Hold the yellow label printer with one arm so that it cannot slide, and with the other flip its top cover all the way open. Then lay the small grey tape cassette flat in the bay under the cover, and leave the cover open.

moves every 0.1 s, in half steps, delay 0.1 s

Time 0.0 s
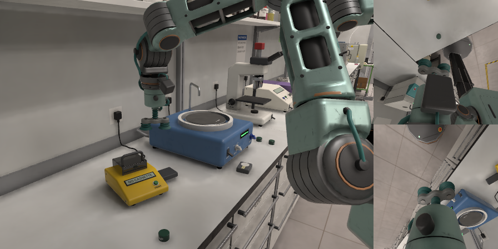C519 R593543448501600500402501482040e657475415 L478557413500600500598500519040e545473393

hold
R500506500 L500504500
R500520500e500518500 L500518500e500518500
R500536500e500536500 L500536500e500536500
R500546500e502546502 L500548500e500546502
R500550500e502546504 L500550500e500546504
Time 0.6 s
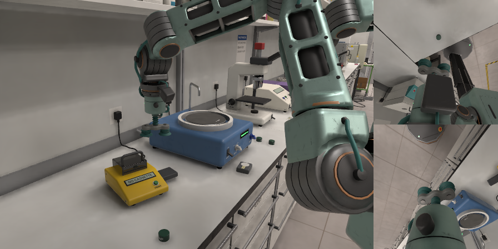C519 R593549448501600500402501482040e657479415 L478562413500600500598500519040e545477393

R500548500e502544502 L500548500e500544502
R502536500e500540498 L500536500e502540498
R502518500e498530492 L502520500e502530492
hold
R500500498 L500498498
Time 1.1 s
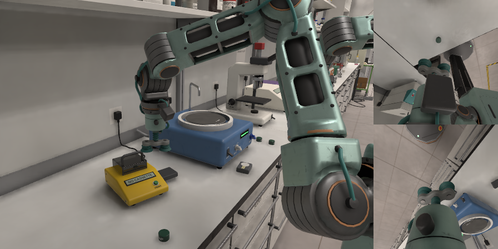C519 R593558449501600500402501482040e657490415 L479572413500600500598500519040e545488393

hold
L500502500
hold
R492508500496506504500 L496512510504496502500
R478520499490516512500 L491526524508490504500
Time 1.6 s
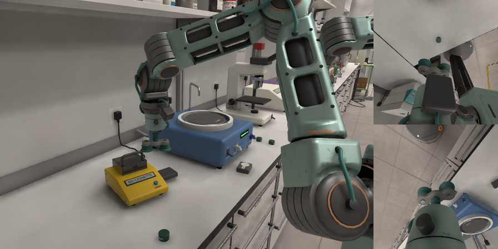C519 R592558448500600499401500483040e657490415 L478572413500600500598500519040e545488392

R466528501489522516500 L484544543512482506500
R462532503487526519500 L478558559516478507500
R462532503487526521500 L474566563518476509500
R462532501485526521500 L474568563520474509500
R464530499485526521500 L476566563522472509500
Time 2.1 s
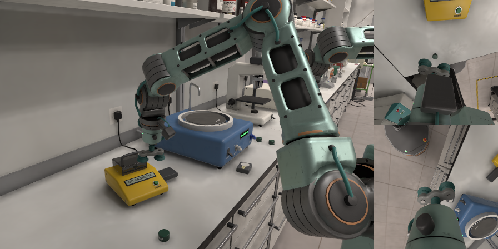C519 R583566448484598490401484505040e660499427 L473586427493599513593502537040e540493398

R464530499487524521500 L476564563522474509500
R462532499487526521500 L474568561520474509500
R462532501487526519500 L474570559520474509500
R462532501487526519500 L478570553516480507500
R464532499485526521500 L480570543510488506500e480556539
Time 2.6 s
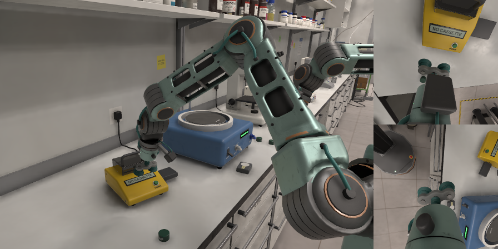C519 R573574449464592484410470531040e664513438 L466604443480594527581500558040e533504407

R464530499485524521500 L483562531e479552533
R464530501487524521500 L487552521502498502500e481542523
R464532499487526521500 L492534512
R464532499487526521500
R466530499487524519500
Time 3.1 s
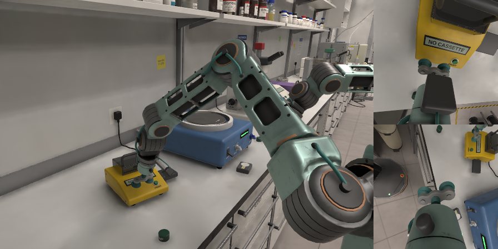C519 R563583449444581484427461556040e667528447 L462618449478593529579500561040e527516415

R468528499489522516500
R478518499492516512500
R490508500496508506500
hold
hold
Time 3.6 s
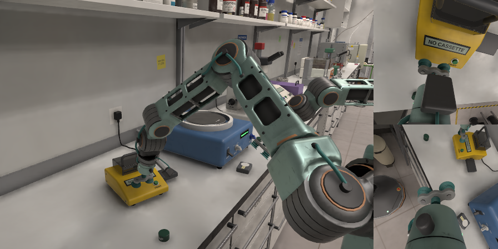C519 R557588449434574487440458568040e667538451 L462617449477593529579500561040e527516415

L500502500500500500460
L492514506
L486528511502498500500
L484532511
L488528510
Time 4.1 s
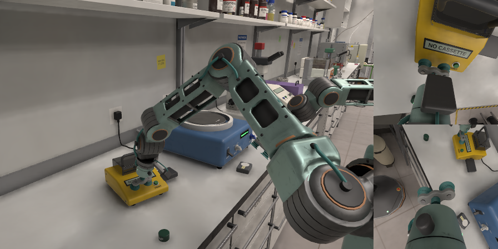C519 R557588449434574487440458568040e667538451 L460621451477593529579500562040e525519415

L492524506
L496518504
L498512502
L502504502
L520504499
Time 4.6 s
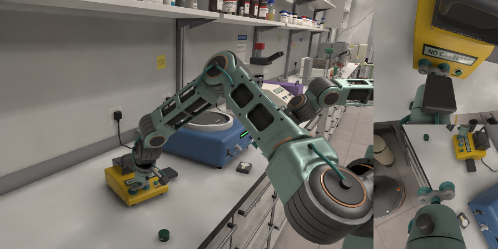C519 R557588448434574487440458568040e667538451 L459626452477593529578500562000e522523417

L544504496
R500500500 L570504495
L586504493
L592504492
L590504492e572486509
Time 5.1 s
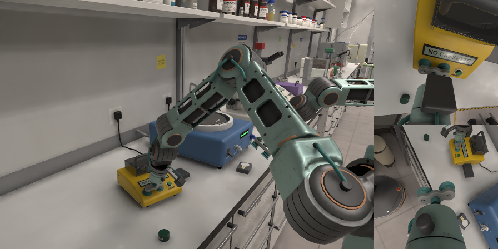C519 R557588448434574487440458568040e667538451 L473626450477593529578500563000e532519418

L588504491e574488507
L590504490500504500500
L590504490
L582504491e554484492
L566504493e530478487
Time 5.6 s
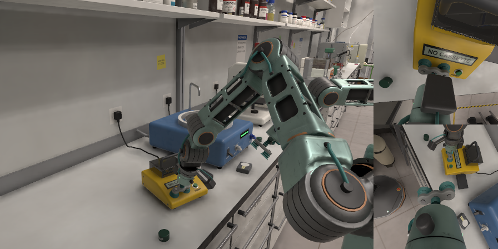C519 R557588448434574487440458568040e667538451 L496626448477593530578500562000e551515419

L548502496500504500530e511478486
L526502497e502488490
hold
hold
L502500500500502500500
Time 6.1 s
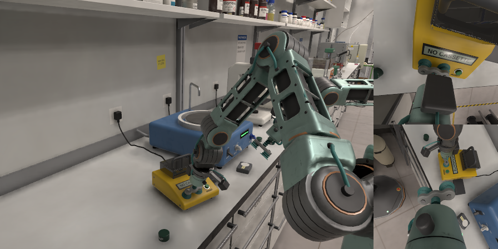C519 R557588448434574487440458568040e667538451 L504626448477593530579500562040e555511416

hold
R498502500498502502500
R484514501494510508500 L500498500
R470526501489520516500 L502492498
R462534499487526519500 L506474492e491468478
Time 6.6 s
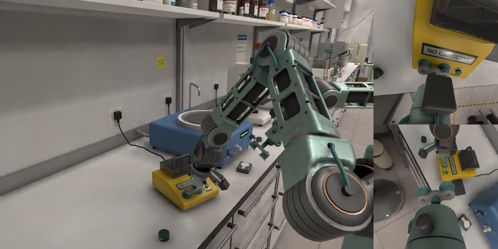C519 R554590449430571488445458572040e667541451 L504626447478593530579500561040e555511416

R460534500485528521500 L510454488e491450462
R460534500485528521500 L510442488502502494500
R460534500485528521500 L508442492503502486500
R460534500485528523500e488576502 L504446502505504476500
R458534502485528523500e486576499 L500450508507506468500
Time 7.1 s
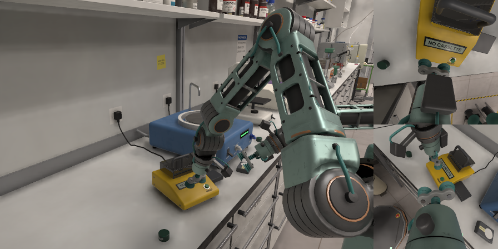C519 R544600449417555499474462589040e664557453 L507613445485594532580493560040e552500407

R458526502487528521500e482570495 L498452512507506464500
R456516498487528519500e472556491 L498454512507506464500
R444500494490518512500e451530488 L497458516509508464500
R430486493 L497462520509508464500
R418492495 L493470526507506466500
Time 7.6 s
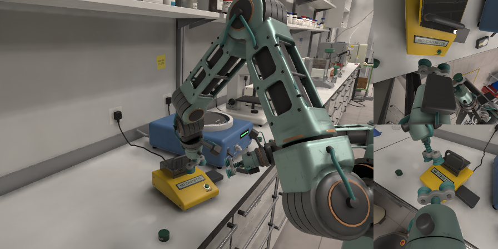C519 R530603448410543511498470595040e656573452 L506601449517591538576463553040e532492394

R412510499 L489476532509506466500
R420532505 L489484536509506464500
R432548507 L490488538509506464500
R446550506 L490492540509506466500
R460540506 L489496536507506470500
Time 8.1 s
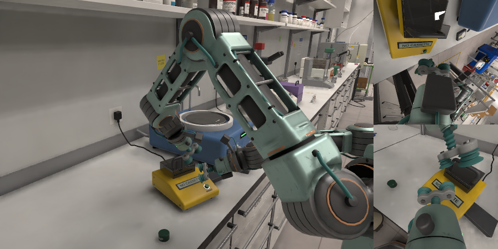C519 R509610448410543511498470595040e636575444 L504596458547577542562437546040e509500389

R478524503 L493498522503502482500
R492510502 L498498508502500494500
L502498502
R504498500
hold
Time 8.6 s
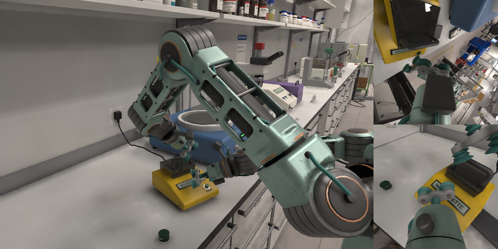C519 R505615449410543512498470595040e629578440 L502595462556571543556429543040e498508388

hold
L500500500
hold
L504498500
R502498500 L504498500
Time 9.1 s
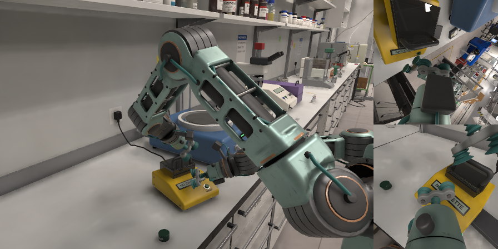C519 R505615449410543512498470595040e629578440 L502595462556570543556429543040e499508388

hold
hold
R498516500
R494534502502498502500 L500502500
R494538502 L498518504
R494534502500498500500 L494532510500498500500
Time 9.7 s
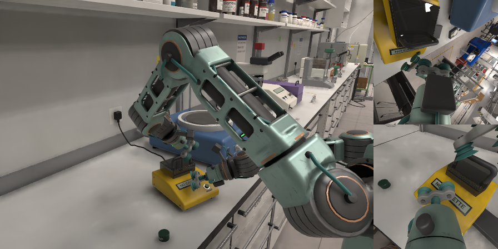C519 R504618449410542511497469595040e628580439 L503595462556571543556429543040e499508389

R494530502 L492536512
R494524502 L493530514
R496522502 L491520514
R494524498 L489510514
L489500514
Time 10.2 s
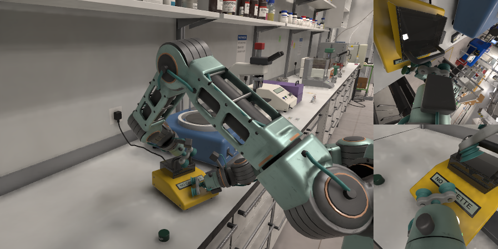C519 R503624450410542510497469595040e626583437 L501603465556571543556429544040e496515393

R498522500 L488492512
R498522500 L488486510
L490484510
L490480512
L487470519
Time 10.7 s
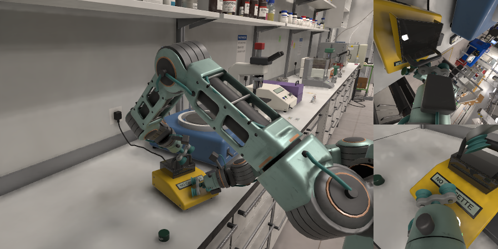C519 R502624450410542510497470595040e625583436 L499601468556571543555429544040e495516393

L481466523
L475462529
L471464535
L470468539
L466474541
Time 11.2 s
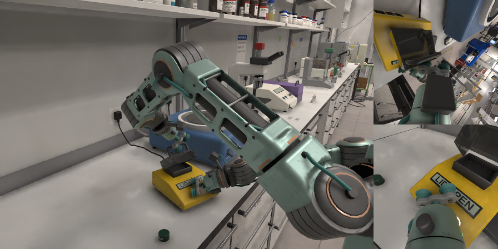C519 R502624450410542510497470595040e625583436 L494591474556571543556429544040e494517392

L462482546
L464494543
L468500541
L475504533502498500500
L481506523
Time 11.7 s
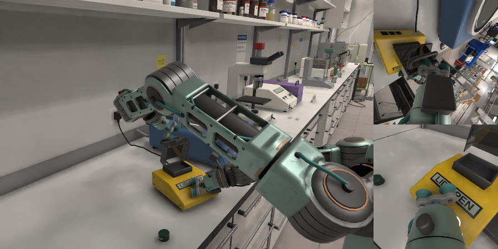C519 R502624450410542510497470595040e625583436 L486587485556571543556430544040e489529396

L485508519
L485510519
L485510519
L485510517
L485510517
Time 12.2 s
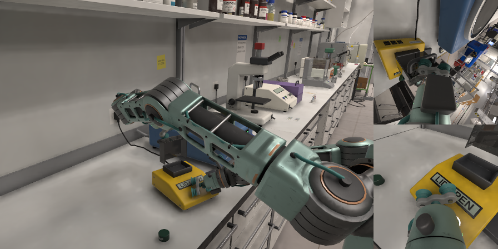C519 R502624450410542510497470595040e625583436 L482588489555571544556429543040e488538399

L485510517
hold
hold
hold
R504498500 L496474504
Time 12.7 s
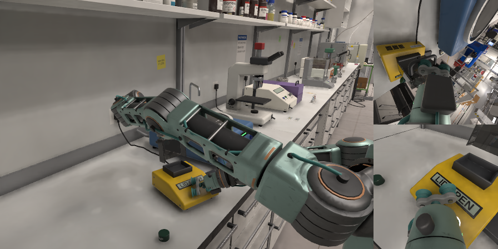C519 R502624450410542510497470595040e625583436 L480589492555571544556429543040e488544401

R512472500 L498446502
R534448499 L515436485498500508500
R558438498 L539444462495498518500
R580446499e580480545 L556458440493496526500
R588466501 L561478426493494530500e605344480
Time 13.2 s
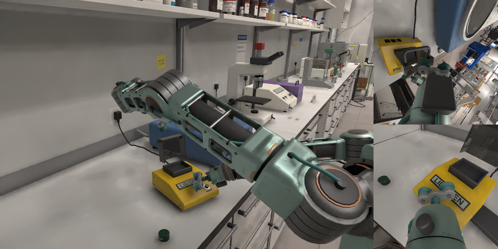C519 R509616450410543511497469595040e634578443 L482578489551575543560433545040e492527397

R590476502 L555500420491494534500
R592480504 L551518418489494536500
R594480504 L547538418489494536500
R596478502 L543556418489494536500
R598478502500500500500 L539568420487494537500
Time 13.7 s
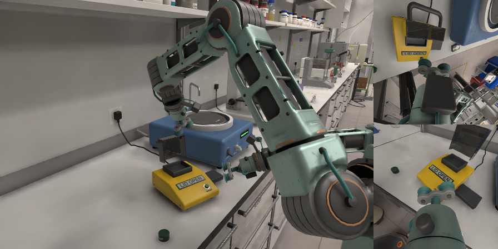C519 R534609451410542511497469595040e658575452 L497578468523588541573457553040e525494393

R598478504e596490506 L535574423488494539500
R596480504 L533576425490494538500
R594480502 L533576427489494536500e601514520
R580482501 L526578441489494530500e551514516
R560486502 L512582461493496524500e501516520
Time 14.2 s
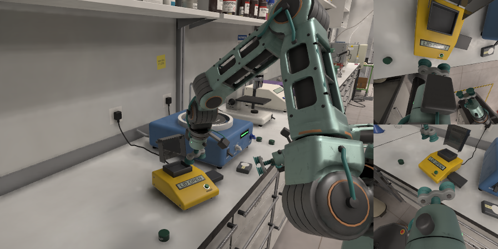C519 R560603451410542511497469595040e684571453 L507597448489594533579488560040e557492399

R532494503 L499576486497498514500e477526531
L492566502e475534537
R498500500 L492542508
L498516504
R502498498
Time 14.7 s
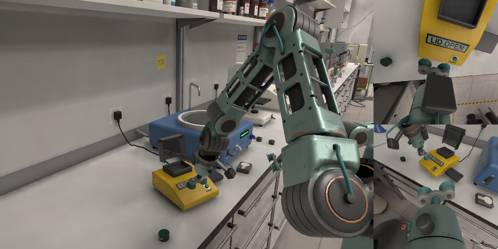C519 R568601452410542511497469595040e693569452 L507615444477593530579500562040e554499406

L502498498
L500500500
hold
hold
R498502502 L498502502
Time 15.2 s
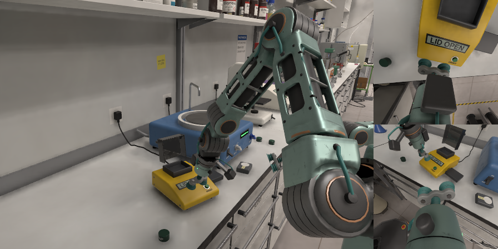C519 R568600452410542511497469595040e693569452 L507615444477593530579500562040e554499406

hold
hold
L498500500
hold
L500502500500500500460
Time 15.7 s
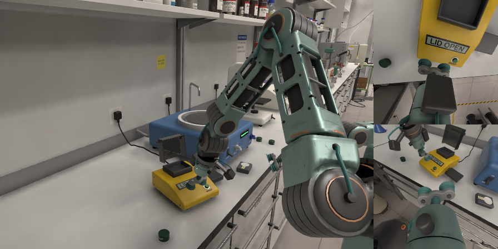C519 R568601452410542511497469595040e693569452 L507615444477593530579500562040e553499406

L494518506
L489534514498498500500
L487542517
L488538512
L492532508
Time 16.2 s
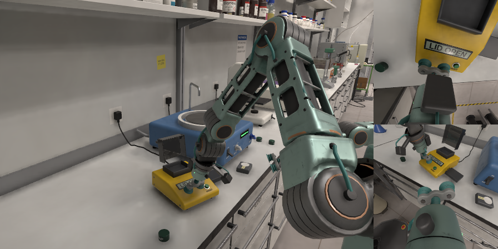C519 R568601452410542511497469595040e693569452 L505621446477593528578500562000e550504411

L494524506
L496514504
L496506502
L478504505
R496502502 L456504506
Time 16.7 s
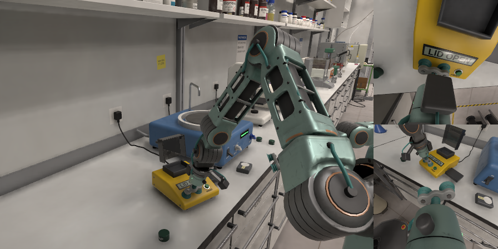C519 R568601452410542511497469595040e693569452 L504626448477593528578500562000e548508414

L432504507
L416504507
L408504508
L406504508
L406504508
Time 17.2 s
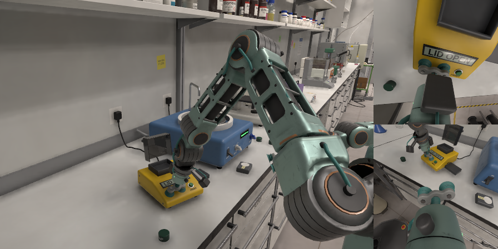C519 R568601452410542511497469595040e693569452 L488626450478593528579500561000e535511414

L408504508
L410504506
L414504505
L428502505
L446502504502496502530
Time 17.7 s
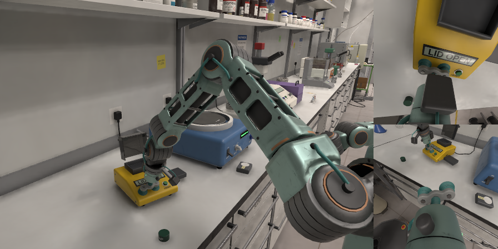C519 R568601452410542511497469595040e693569452 L465626452478593528579500561000e519517412

L470502501
L488502500
hold
hold
hold
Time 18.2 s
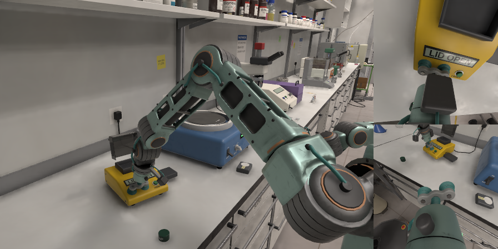C519 R568601452410542511497469595040e693569452 L458626452477593528578500562040e515519411

hold
hold
hold
L502500500
hold
hold
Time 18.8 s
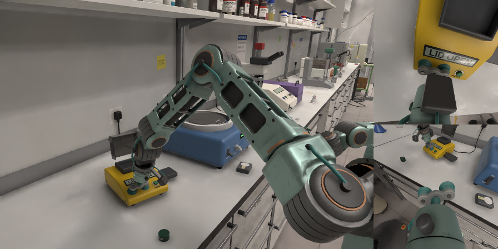C519 R568601452410542511497469595040e693569452 L458626452477593529578500563040e515519411

hold
L508476494
L520450489500502500500
L548444502498508498500e548456492
L575454521494514498500e562466504
L588472541490516498500
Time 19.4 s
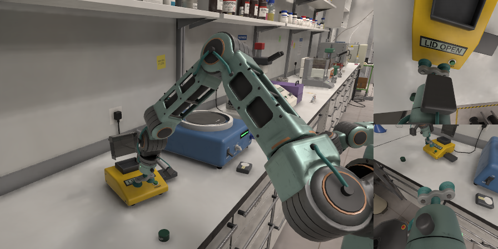C519 R568601452410542511497469595040e693569452 L465617452479593529580500560040e521512409

L592488552490518498500
L592494556492518496500
L592494554492518496500
L594492552492518496500
L594494552492518498500
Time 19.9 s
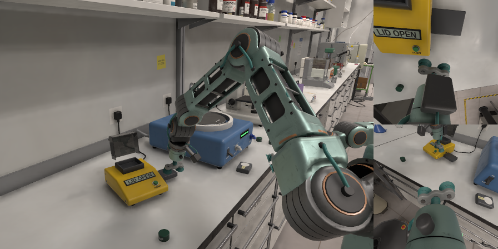C519 R568601452410542511497469595040e693569452 L490614466485596524589503545040e537509413

L594494554492518498500
L592494552490518496500
L592494552490518496500
L592494552492518496500
L594492554492520496500
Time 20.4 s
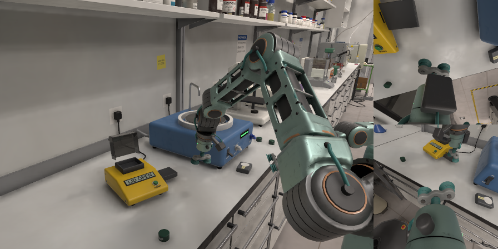C519 R568601452410542511497469595040e693569452 L515612481490598517595504529040e549512416

L594492554492520496500
L592494554492518498500
L592494554494518498500
L592494552492518496500
L594492552492518496500
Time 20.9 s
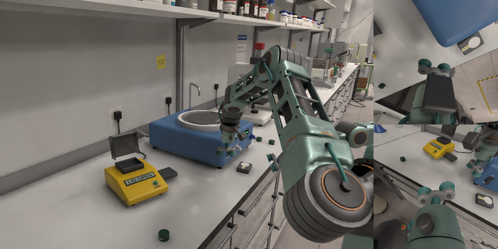C519 R568601452410542511497469595040e693569452 L540610496495599511599504512040e557519421

L590492553492518496500
L590498553492518496500
L580518547492520496500
L566538539492520496500
L539548524494518496500
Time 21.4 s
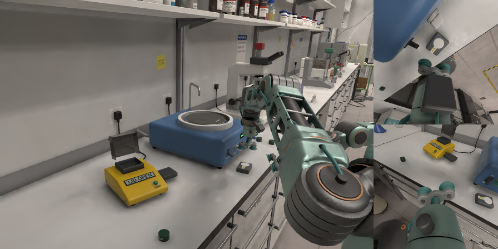C519 R568601452410542511497469595040e693569452 L563612509498600502600502494040e560536428

L514546509496512498500
L504528502
L502512500
hold
hold
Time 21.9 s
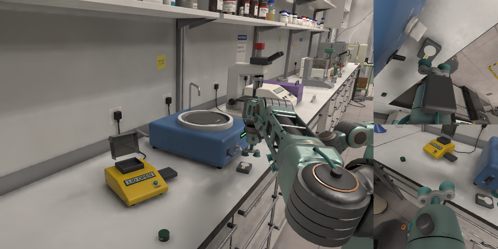C519 R568601452410542511497469595040e693569452 L567620511500600499599500487040e559552431

hold
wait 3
L500498500
L500498498
hold
hold
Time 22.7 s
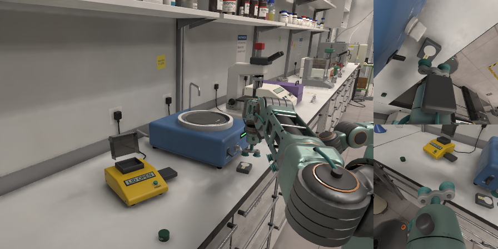C519 R568601452410542511497469595040e693569452 L567620511500600500599500487040e559552431

hold
L494518498500502498460
L490536494
L488542494
L490538496
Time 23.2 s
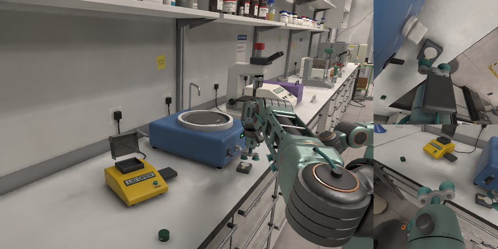C519 R568601452410542511497469595040e693569452 L566625510501600500599499486000e559553431

L494534496
L498526498
L500524500
L500522500
L500512500
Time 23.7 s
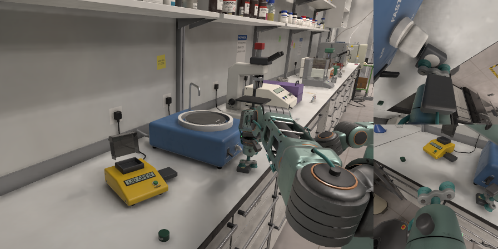C519 R568601452410542511497469595040e693569452 L565633510500600500599500486000e558558432

L500504498500500498500
L502480498
L504448496
L507414486
L507402470
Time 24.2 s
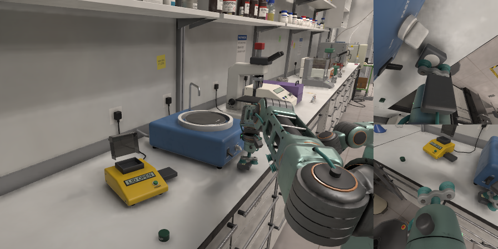C519 R568601452410542511497469595040e693569452 L565626510499600500599501486000e560553431

L482418449500506498500
L451446430498510498500
L429466423498510496500e501408464
L419478425498510496500
L409484434496512496500
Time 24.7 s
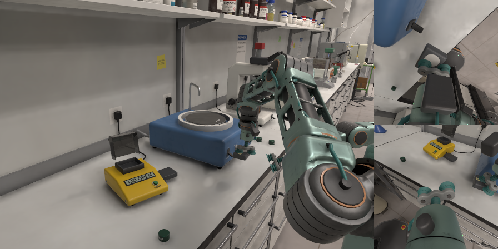C519 R568601452410542511497469595040e693569452 L555609494499600502598501480000e563524423

L402486444496512498500
L396490456498510498500
L393494466498510496500
L391494470498510496500
L389494470498510498500
